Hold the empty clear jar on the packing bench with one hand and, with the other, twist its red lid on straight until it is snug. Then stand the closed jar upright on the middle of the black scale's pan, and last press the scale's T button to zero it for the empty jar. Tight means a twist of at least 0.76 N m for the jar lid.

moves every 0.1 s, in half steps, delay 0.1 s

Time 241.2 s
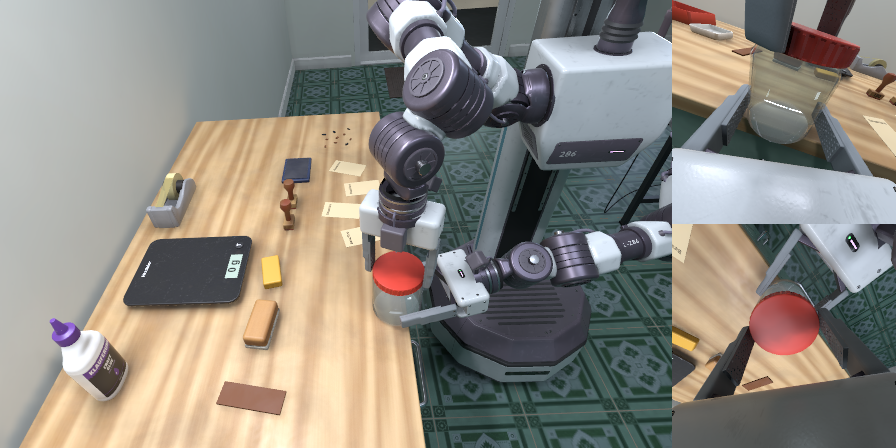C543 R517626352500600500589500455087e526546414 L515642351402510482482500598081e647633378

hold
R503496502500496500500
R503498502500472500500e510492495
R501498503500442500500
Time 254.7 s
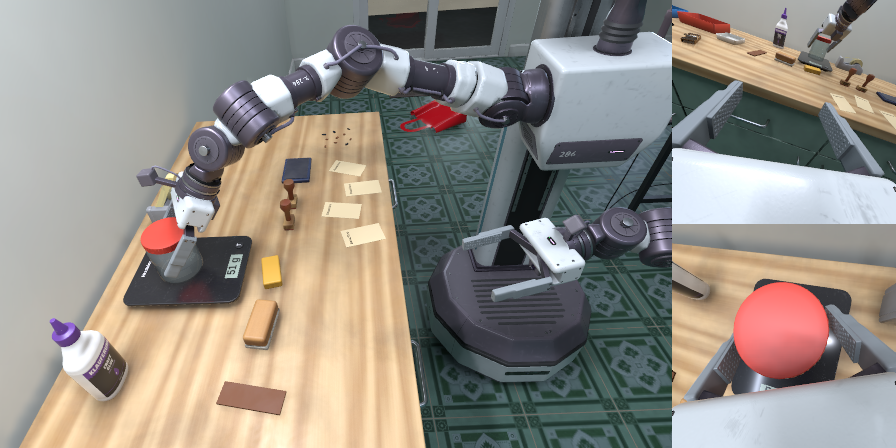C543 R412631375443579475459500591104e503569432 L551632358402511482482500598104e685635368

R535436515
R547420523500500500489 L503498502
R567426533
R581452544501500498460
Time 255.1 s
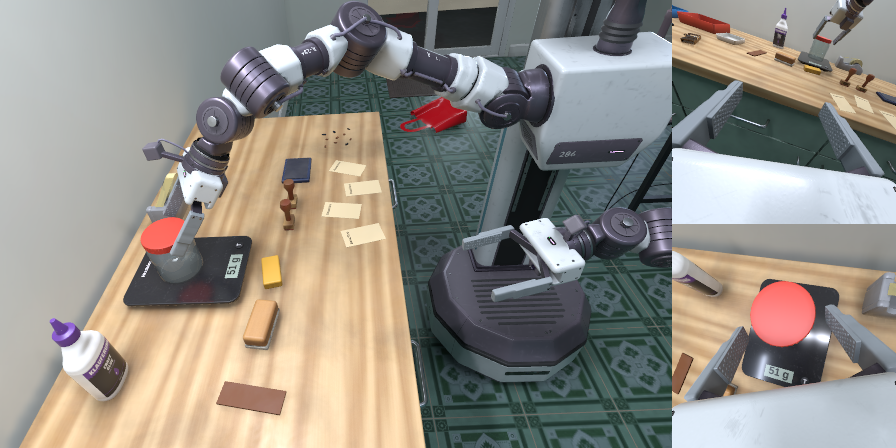C543 R419619378443578475459500591101e505562438 L551632358402511482482500598104e685635368

R581506547503502495460
R569558541503502492460
R547594527503502492460
R529600514502500494460
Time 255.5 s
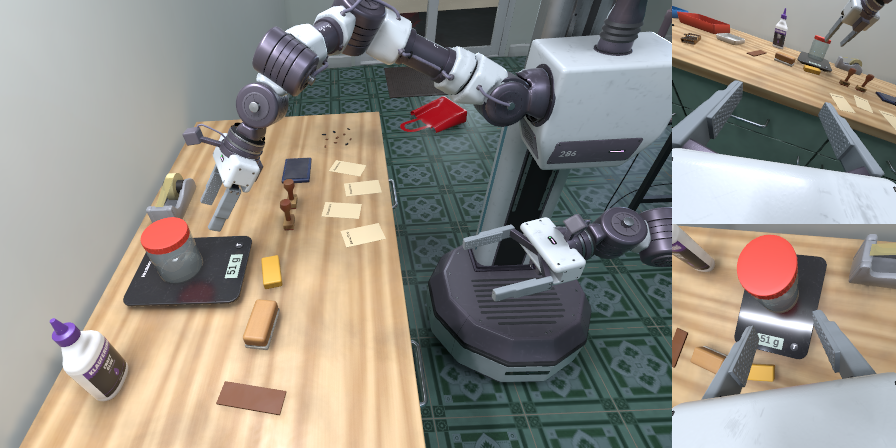C543 R434623387445580476460500592067e505559454 L552632358402511482482500598104e684635368

R518582509502500497460
R513554506502500497460
R507526504501500498460
R503508502500500500464
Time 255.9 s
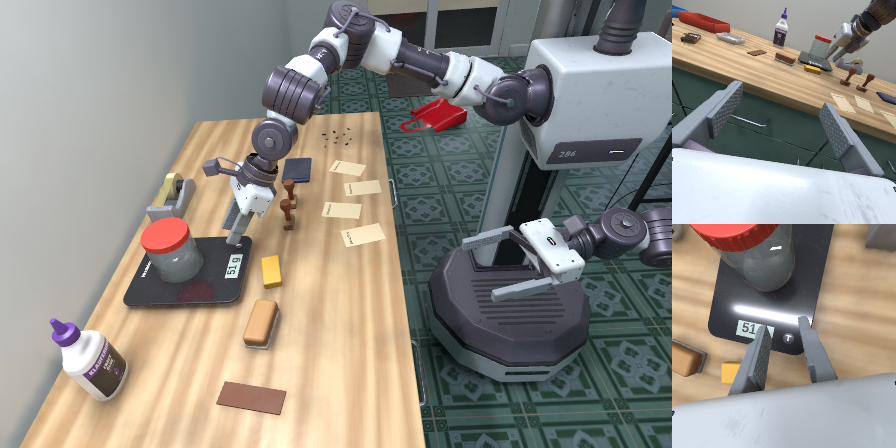C543 R437638388447582477460500592031e502566458 L551632358402511482482500598104e685635368

hold
R503496502
hold
hold
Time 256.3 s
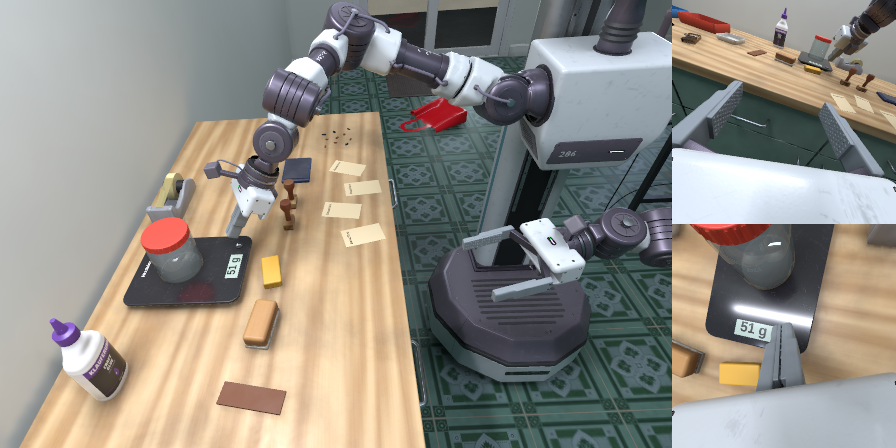C543 R437638388447582477460500592000e502567458 L551632358402511482482500598104e685635368

R502510501
R501524503
R502530504
R503526502
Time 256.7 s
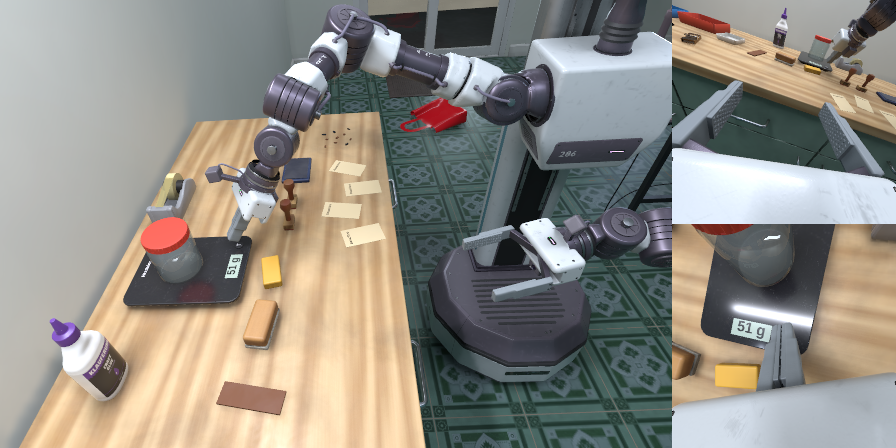C543 R437642388447582478460500592000e501568458 L551632358402511482482500598104e685635368

R504520500
R502516501
R501508503
hold
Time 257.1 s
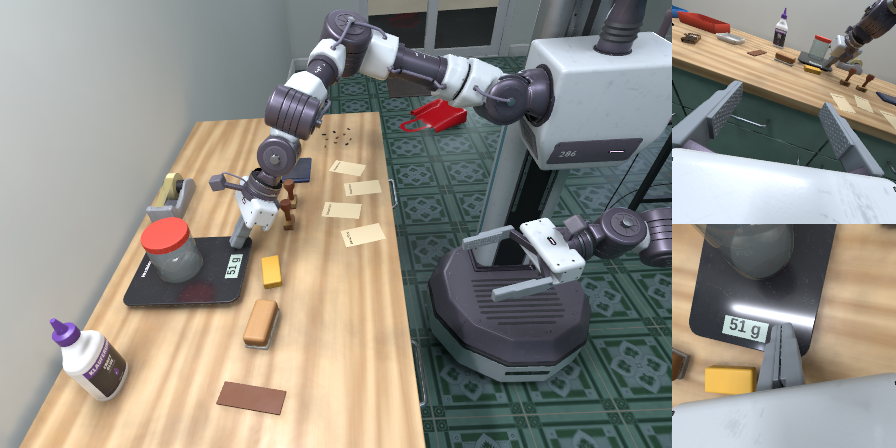C543 R437645388447582477460500592000e500570458 L552632358402511482482500598104e685635368

hold
R501490503
R502472504
R508442505
R516416508500500500540
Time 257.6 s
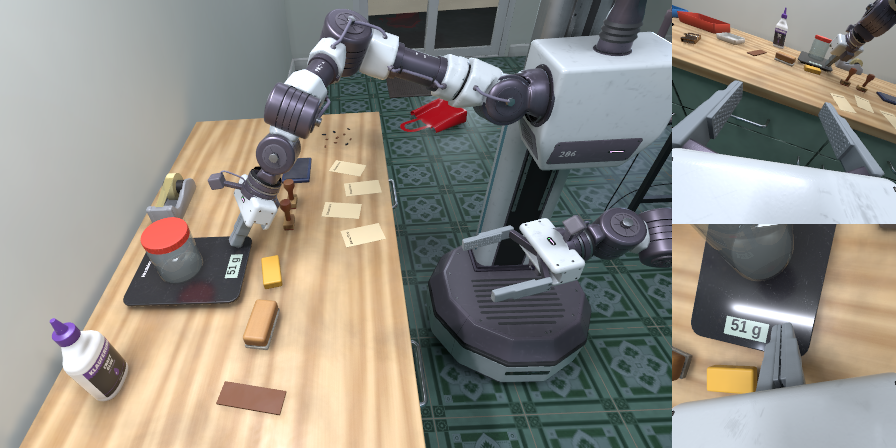C543 R437644388447582477460500592000e501569458 L551632358402511482482500598104e684635368

R527402513500500500540
R535402515500500500540
R539406518500500500540
R535414515500500500540
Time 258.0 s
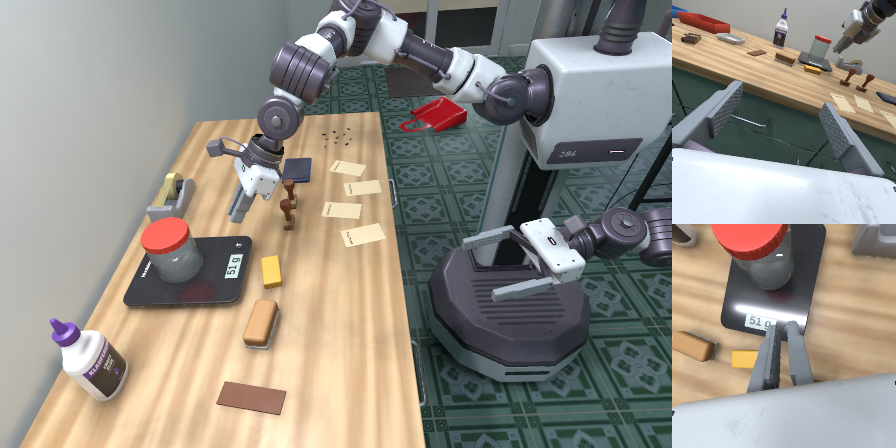C543 R442626390447582477460499592016e505559461 L552632358402511482482500598104e685635368

R527434513500500500540
R518456509500500500540
R510478506501500498540
R503490502500500500540
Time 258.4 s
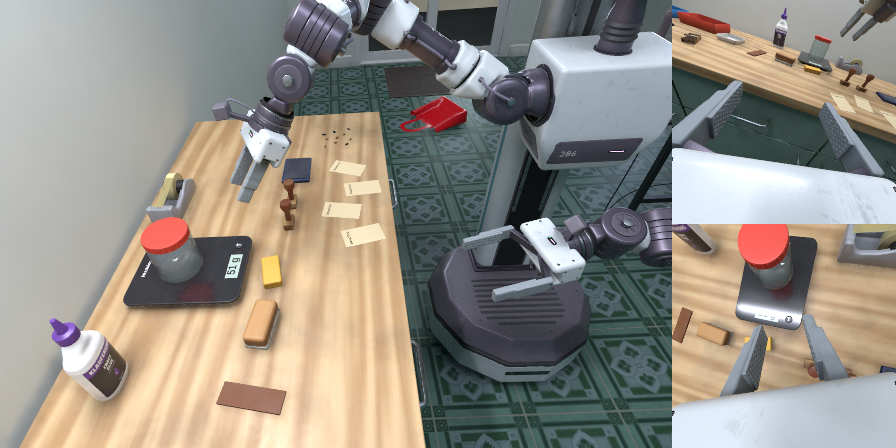C543 R447612393447582477460499592051e511552464 L552632358402511482482500598104e684635368

R502498501500500500540
R502498501500500500534
hold
hold
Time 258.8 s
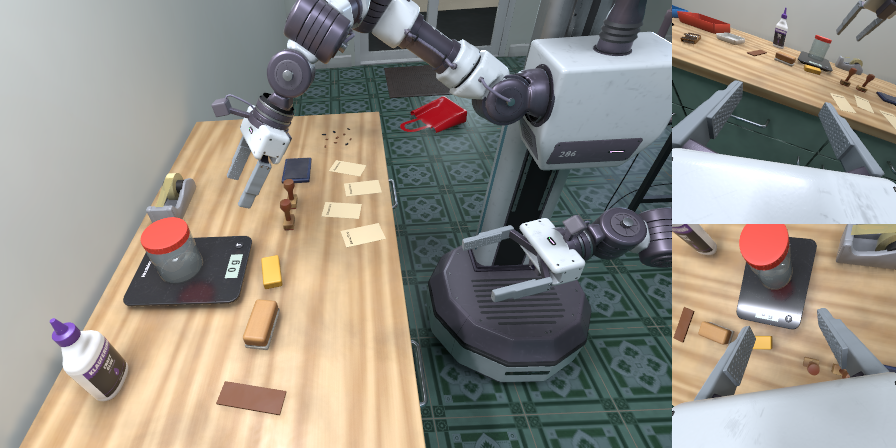C543 R447611393447582478460499592087e511551463 L551632358402511482482500598104e684635368

hold
hold
hold
hold
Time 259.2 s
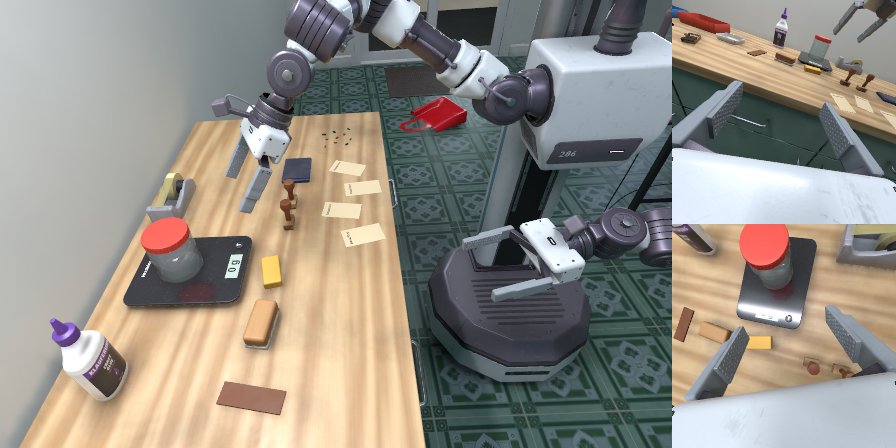C543 R447611393447582478460499592103e511551463 L551632358402511482482500598104e684635368

hold
hold
hold
hold
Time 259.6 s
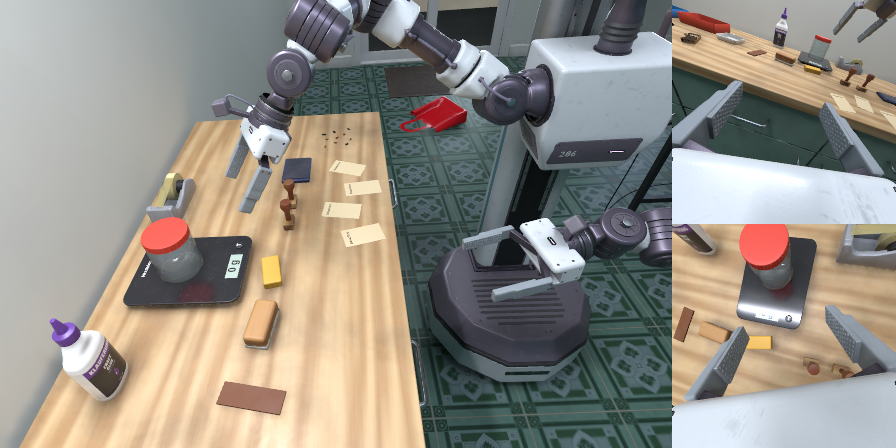C543 R447611393447582478460499592103e511551463 L551632358402511482482500598104e684635368

hold
hold
hold
hold
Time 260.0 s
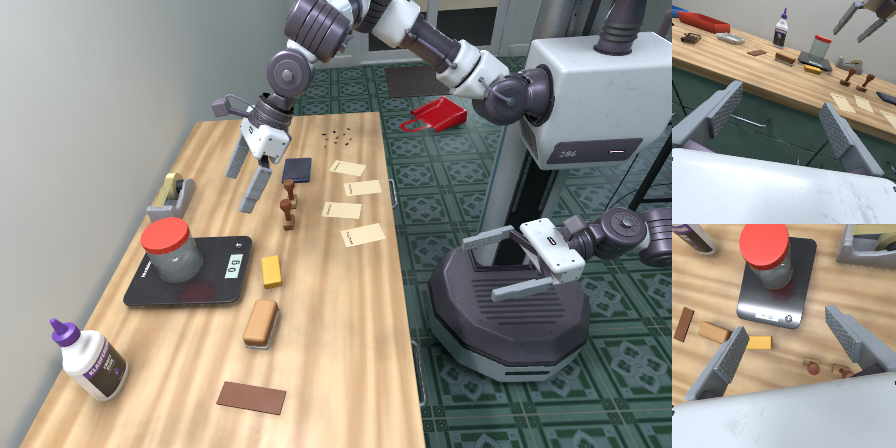C543 R447611393447582478460499592103e511551463 L551632358402511482482500598104e684635368

done
